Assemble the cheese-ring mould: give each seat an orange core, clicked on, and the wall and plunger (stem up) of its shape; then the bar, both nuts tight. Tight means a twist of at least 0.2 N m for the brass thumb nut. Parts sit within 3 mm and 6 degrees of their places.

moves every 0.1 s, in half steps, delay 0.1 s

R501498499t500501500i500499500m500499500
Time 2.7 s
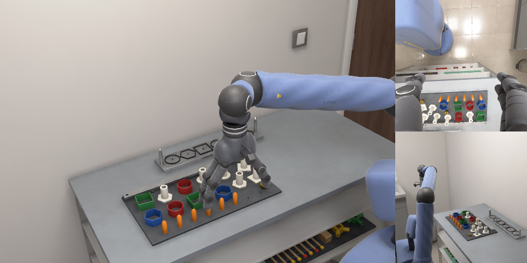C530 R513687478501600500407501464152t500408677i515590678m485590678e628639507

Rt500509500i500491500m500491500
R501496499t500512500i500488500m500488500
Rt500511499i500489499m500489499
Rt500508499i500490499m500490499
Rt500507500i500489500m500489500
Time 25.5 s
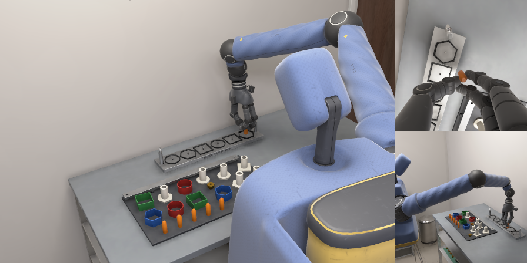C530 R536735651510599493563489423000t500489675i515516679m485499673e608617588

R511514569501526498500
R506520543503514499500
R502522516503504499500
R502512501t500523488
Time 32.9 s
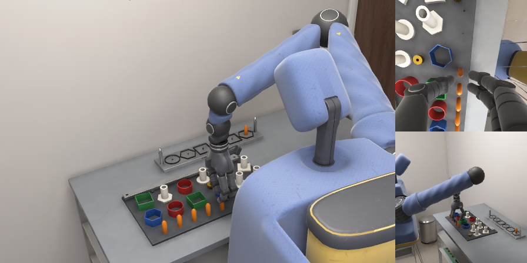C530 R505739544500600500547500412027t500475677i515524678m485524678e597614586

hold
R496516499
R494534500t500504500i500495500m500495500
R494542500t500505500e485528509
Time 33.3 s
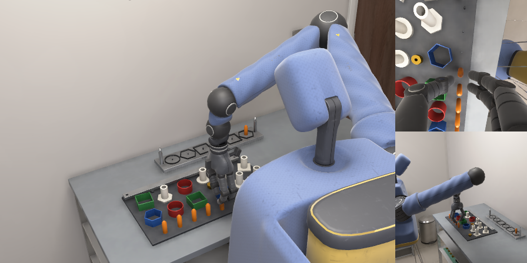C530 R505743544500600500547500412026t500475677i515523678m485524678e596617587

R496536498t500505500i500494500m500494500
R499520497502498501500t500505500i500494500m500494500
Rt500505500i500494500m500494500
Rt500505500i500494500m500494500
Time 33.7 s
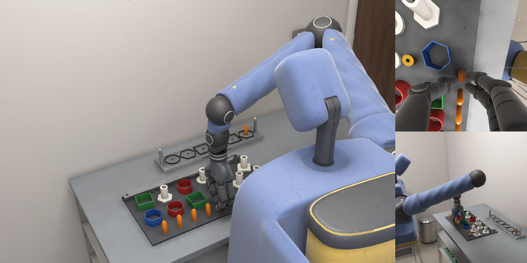C530 R504748544500600500548500412014t500481677i515517678m485517678e594620588

Rt500505500i500494500m500494500
Rt500499500i500499499m500494500
Rm500494500
Rt500507497i500493497m500496498
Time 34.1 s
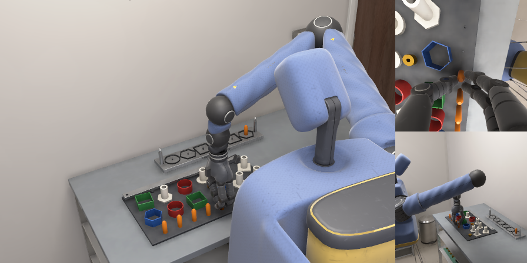C530 R505748544500600500548501412008t500482677i515515679m485510679e594620588

Rt500520492i500484494m500489494
Rt500529486i500476490m500483490
Rt500529485i500473488m500483491
Rt500526486i500470486
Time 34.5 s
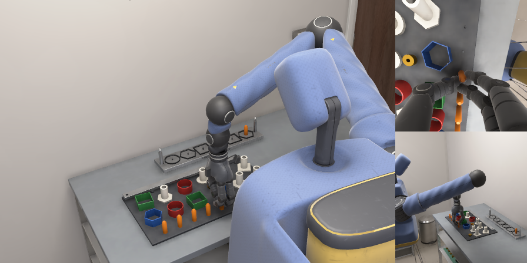C530 R505748544500600500548501412000t500489675i515516679m485500673e594620588

Ri500469485
R499494497
R499482497
R498466499
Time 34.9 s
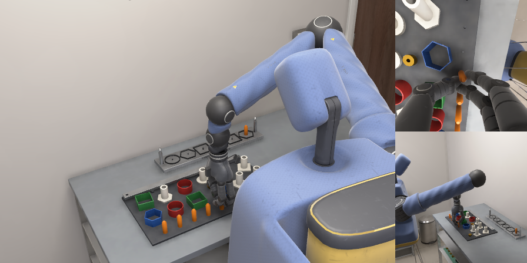C530 R505747544500600500548501412000t500489675i515517679m485499673e594619588

R499444502
R501430507499500497500
R504442532e535466488
R508462559e543482494
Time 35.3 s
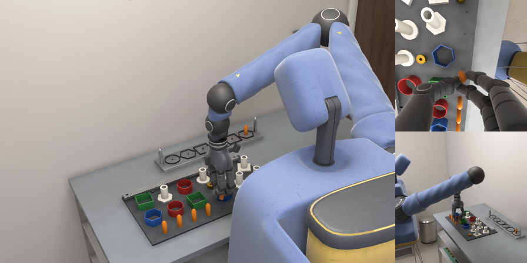C530 R505735546500600500548500412000t500489675i515517679m485499673e598613586

R512480587499500497500e547500502
R514488603e544506503
R517494608499500497500e540506503
R517494608499500497500e532506502
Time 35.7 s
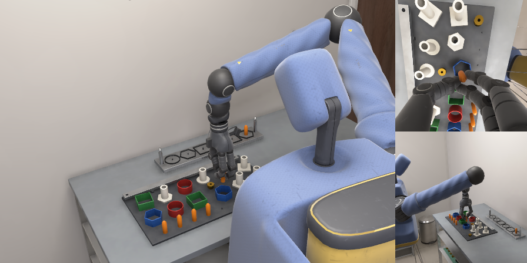C530 R508732568502600498548498412000t500489675i515517679m485499673e609611585

R517494608499500497500e523506503
R515496607499500497500t500524487i500468485e514508503
R516498610e507508503
R517500608501502498500e493490495
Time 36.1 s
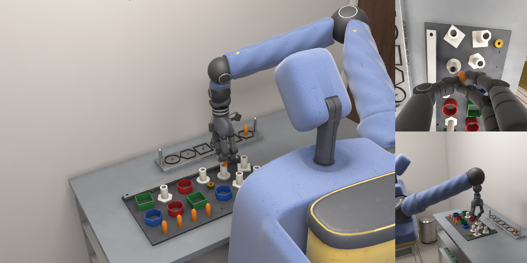C530 R511731589503600496548495412000t500489675i515516679m485499673e612612585

R515500607502500496500e480476490
R515500607502500496500e474488496
R515506607499500497500e474510505
R517512608499500497500e470520510
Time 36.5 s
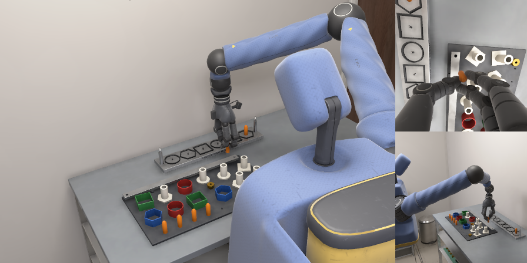C530 R515732613505600495547493412000t500489675i515516679m485499673e610609584

R517514608e463524511
R515512607502500496500e458524509
R514512605e449530509
R513512602e445536512
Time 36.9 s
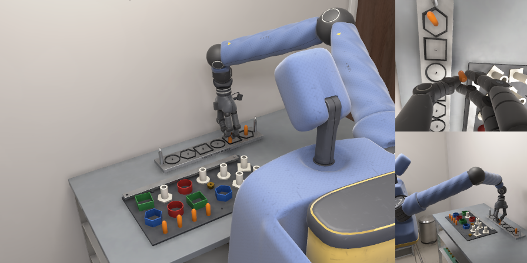C530 R519735637507599492547490412000t500489675i515516679m485499673e602613586

R514512594503500499500e451544515
R512516578501500498500e452546513
R507524546t500523488i500467484
R500524517
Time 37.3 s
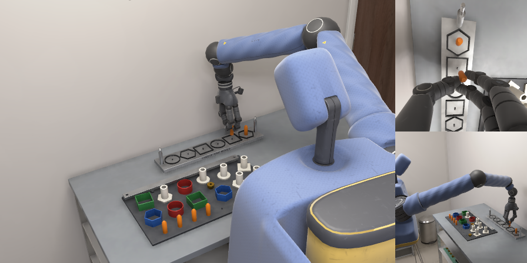C530 R522739656508599491547489412000t500489675i515516679m485499673e593620588

R499514502
hold
hold
R497498497
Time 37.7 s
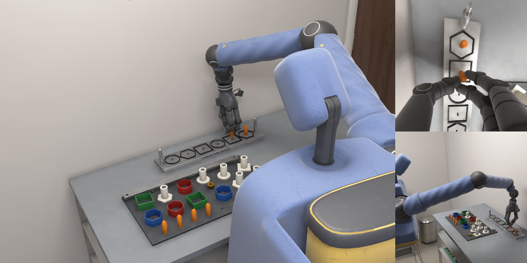C530 R522741658508599492547489412000t500489675i515516679m485498673e591623589

hold
hold
R499500497503500499500
R497502497504500495500
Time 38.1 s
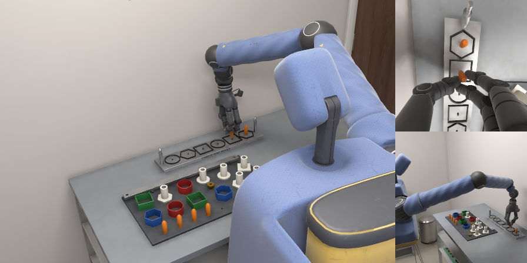C530 R521742658508599493547490412000t500489675i515516679m485498673e591623589

R497504497503500493500
hold
R499502497
R501504498
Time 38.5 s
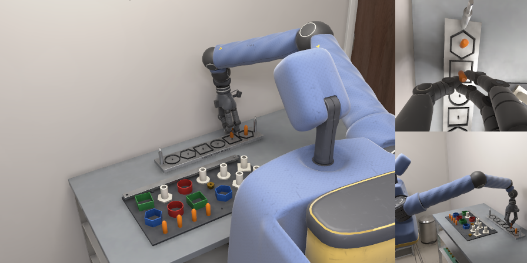C530 R521743658511599494547489412000t500489675i515516679m485498673e588624589

R499508497
R499508497
R499508497
R499508497
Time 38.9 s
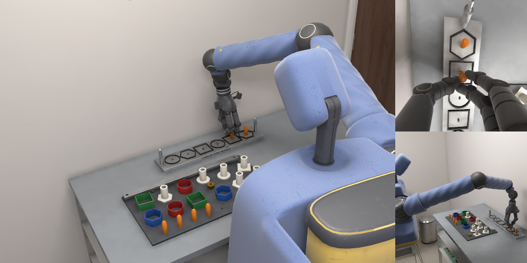C530 R521745658511599494547489412000t500489675i515516679m485498673e588625589

R499508497i500467483
R499512497
R499516497
R499520497
